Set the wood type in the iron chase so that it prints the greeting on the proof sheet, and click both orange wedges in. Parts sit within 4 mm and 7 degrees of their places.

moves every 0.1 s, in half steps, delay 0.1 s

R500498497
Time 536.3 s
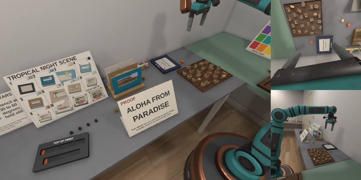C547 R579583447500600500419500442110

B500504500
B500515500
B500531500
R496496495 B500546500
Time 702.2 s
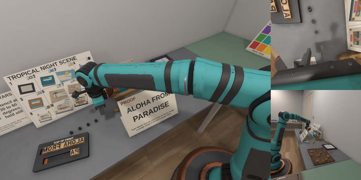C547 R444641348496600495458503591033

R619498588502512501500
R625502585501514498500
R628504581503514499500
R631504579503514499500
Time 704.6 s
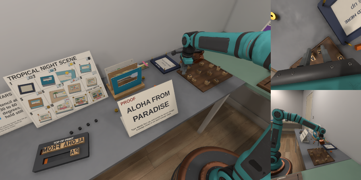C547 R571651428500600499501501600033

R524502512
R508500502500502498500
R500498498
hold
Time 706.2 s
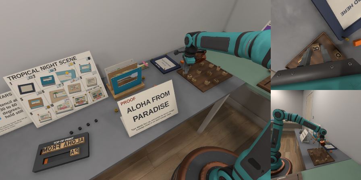C547 R575653430500600499503501600033

hold
hold
hold
R498496498502498500467
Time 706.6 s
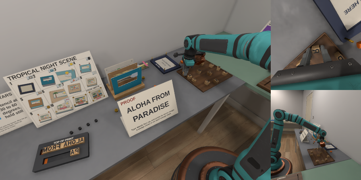C547 R575656430500600499503501600033

R498498498
hold
hold
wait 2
R492462494
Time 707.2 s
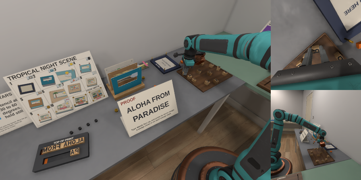C547 R575656430500600500502500600024

R480428488
R449402473498498500500
R417404458
R385416445496496500500
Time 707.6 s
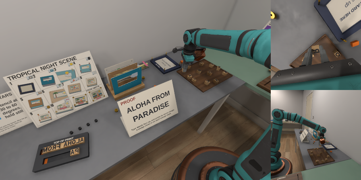C547 R570645428500600500502500600024

R365428436496494500500
R357446430496494502500
R356460428496494502500
R357474424496494502500
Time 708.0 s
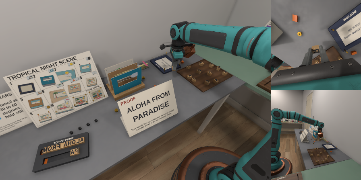C547 R546633417501600498499502600024

R357486424496494502500
R358496422494494502500
R361500421496494502500
R364500418496494502500
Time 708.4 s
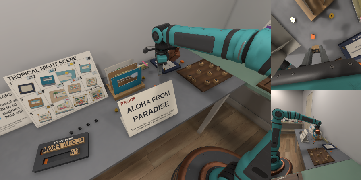C547 R521631404501600495495505600024

R366500415496494502500
R367498413494494502500
R370500411494494502500
R371500407496494502500
